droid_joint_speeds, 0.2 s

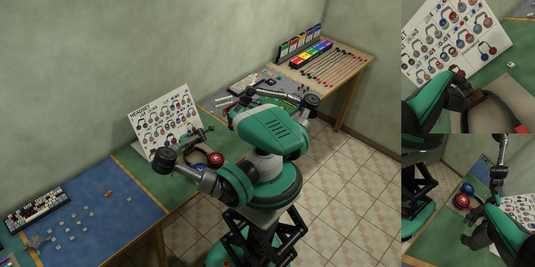R joints 95 79 -75 122 121 -74 -46, 380 -198 151, 0 -1 -100, 3 100 -1, 26, tips 15 26 124, 24 68 126, 6 67 126, -10 40 66, -21 39 60. L joints 117 32 -117 114 54 -65 94, 517 40 54, 6 -1 -100, -100 3 -6, 6, tips 15 -37 124, 23 -58 126, 6 -59 126, -10 -40 66, -22 -39 60. Torso joints 222. Base. Camera -488 874 1426, 53 -49 -70, -68 -73 0

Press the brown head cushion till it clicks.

[0.00, -0.01, 0.00, -0.02, 0.00, 0.00, 0.00, 0.72, 0.000, 0.000, 0.000, 0.000, 0.000, 0.000, 0.000, 0.000, 0.000, 0.000, 0.000, 0.000, 0.000, 0.000, 0.000, -0.07, -0.03, -0.02, -0.05, -0.07, 0.03, 0.03, 0.90, 0.000, 0.000, 0.000, 0.000, 0.000, 0.000, 0.000, 0.000, 0.000, 0.000, 0.000, 0.000, 0.000, 0.000, 0.000, -0.001, 0.000, 0.000, 0.00]
